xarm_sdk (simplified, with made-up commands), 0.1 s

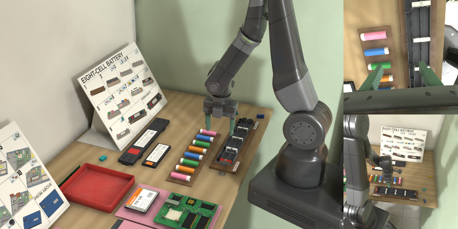R 377 -32 84, 3 -8 -100, -96 -28 0, 74. Base. Camera -291 1043 842, 56 -67 -49, -77 -64 -1
arm.set_servo_cartesian([377.2, -31.7, 83.5, -179.9, -5.1, -73.8])
arm.set_gripper_position(575)
base.move(0.0, 0.0, 0.0)

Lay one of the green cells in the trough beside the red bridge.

arm.set_servo_cartesian([385.1, 27.7, 83.1, -179.8, -2.4, -73.9])
arm.set_gripper_position(621)
